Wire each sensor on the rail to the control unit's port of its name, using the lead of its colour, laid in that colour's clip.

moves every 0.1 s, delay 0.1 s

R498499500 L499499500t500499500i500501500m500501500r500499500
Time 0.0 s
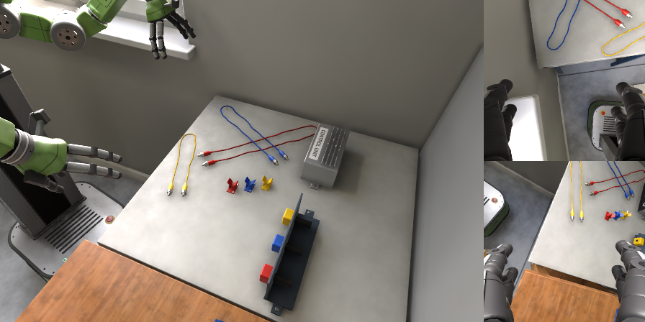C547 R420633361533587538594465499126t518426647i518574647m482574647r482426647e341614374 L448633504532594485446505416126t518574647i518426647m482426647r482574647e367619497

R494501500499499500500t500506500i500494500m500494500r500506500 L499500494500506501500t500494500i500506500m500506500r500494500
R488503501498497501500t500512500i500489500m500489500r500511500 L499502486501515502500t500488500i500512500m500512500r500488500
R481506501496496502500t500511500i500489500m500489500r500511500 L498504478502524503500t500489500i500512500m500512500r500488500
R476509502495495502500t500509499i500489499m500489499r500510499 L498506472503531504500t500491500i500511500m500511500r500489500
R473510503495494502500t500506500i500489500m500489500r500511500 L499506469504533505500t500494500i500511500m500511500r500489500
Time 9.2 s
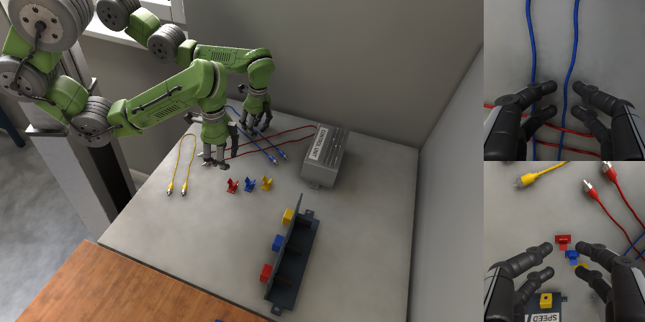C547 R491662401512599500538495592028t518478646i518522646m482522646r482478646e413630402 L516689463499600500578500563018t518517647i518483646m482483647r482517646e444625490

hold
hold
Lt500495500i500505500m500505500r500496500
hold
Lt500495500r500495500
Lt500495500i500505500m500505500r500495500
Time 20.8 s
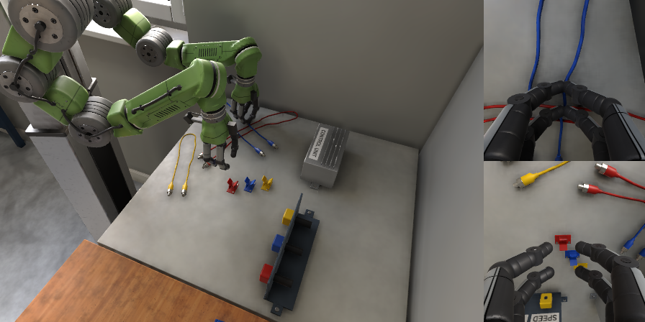C547 R491662401512599500539495592028t518478646i518522646m482522646r482478646e413630402 L506687474500600500575500566000t519504645i518494646m482495646r482505646e433631496

R511505520501508497500 L500499500t500498495i500510492m500509492r500491492
R513506524501509496500 L500496500t500516501i500487500m500486500r500514500
R515507527501511495500 L499483500t500518502i500482501m500482501r500518501
R516507529502512495500 L498470502499498500500m500481503r500520503
R516508529502512495500 L493466508497489498500t500506501i500490502m500490502r500510502
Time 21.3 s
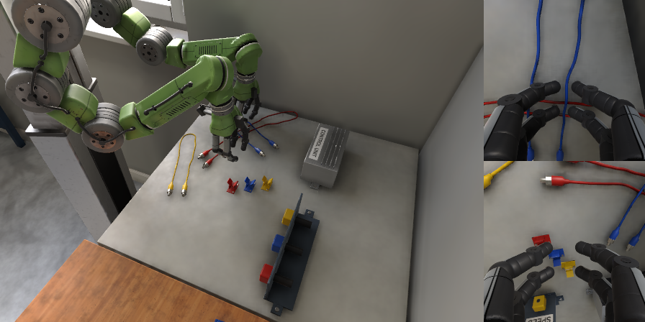C547 R499665413519598499554491584028t518478646i518522646m482522646r482478646e417635402 L507682474500600500575500566020t518519646i518483646m482483646r482516645e433630496

R516508529501512495500 L489468515495480496500i500497501m500498501r500503501e482492508
R516507530500512495500 L486475520494473494500m500501500
R516507530500512495500 L484482522494469492500r500499500
R515507527501511495500 L483487523494468491500
R514506524501510495500 L484488522495469491500
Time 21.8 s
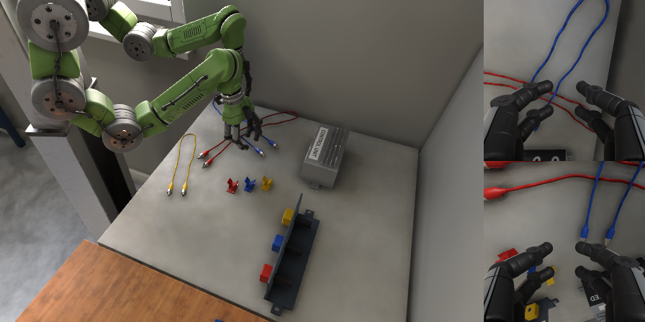C547 R508670429526596494570485570028t518478646i518522646m482522646r482478646e425639406 L501668483513599493540501592029t518522647i518478647m482478647r482523647e422629499

R512505520500508496500 L486490519497473492500
R509504516500506497500 L488492515499478494500
R504502508500504498500 L493495508500487496500
R500501502
L499500500500500500500
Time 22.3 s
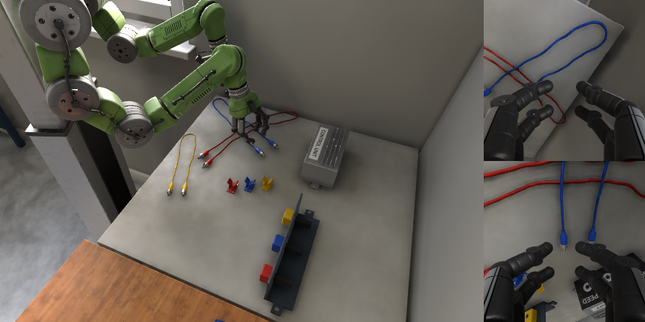C547 R513672437530595490577482561028t518478646i518522646m482522646r482478646e431640410 L496664491528596496503503600029t518522647i518478647m482478647r482522647e407632501

L499500499
hold
hold
hold
L499500499
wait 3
R501506501502499506500
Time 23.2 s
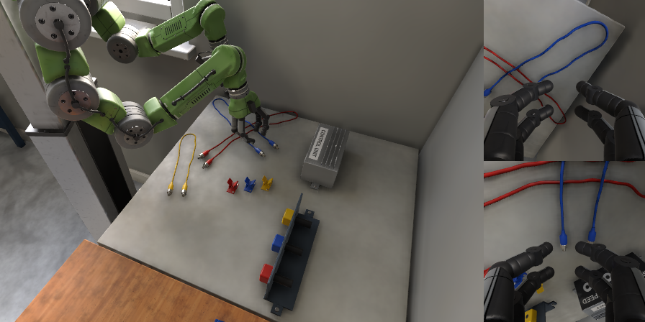C547 R513672437530595491577482561028t518478646i518522646m482522646r482478646e431640410 L496664491527596496503503600029t518522647i518478647m482478647r482522647e407632501

R504514503504499512500
R505518503504498514500
R505519503504498515500
R504520503504498514500
R503521503504498511500
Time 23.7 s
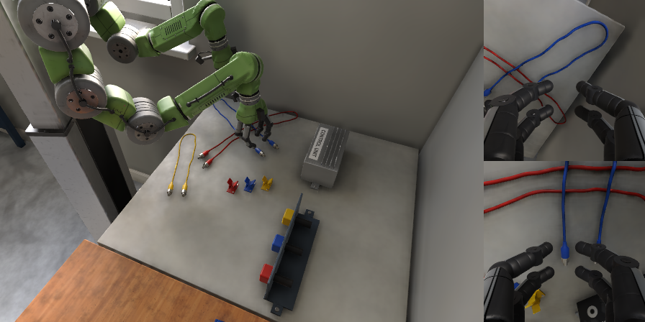C547 R515680439511599496578494562028t518478646i518522646m482522646r482478646e440638412 L496664491527596496503503600029t518522647i518478647m482478647r482522647e407632501

R501520501502498506500
R499517500501499502500
R499509500
R499503500
hold
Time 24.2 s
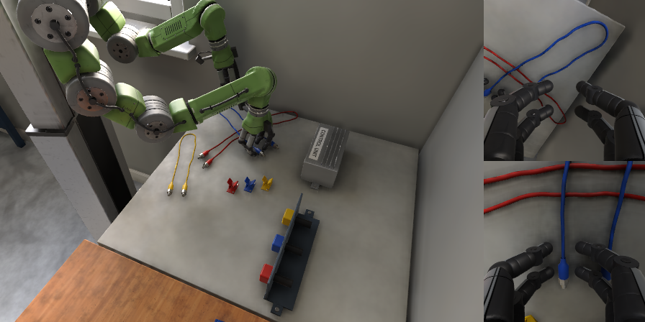C547 R515689440500600500577500564028t518478646i518522646m482522646r482478646e444638413 L496664491527596496503503600029t518522647i518478647m482478647r482522647e407632501

hold
Rt500502501i500498501m500498501r500502501
Rt500504500i500496500m500496500r500504500
R499501499t500505500
Rt500506500i500495500m500495500r500505500
Rt500505500i500496500m500496500r500504500
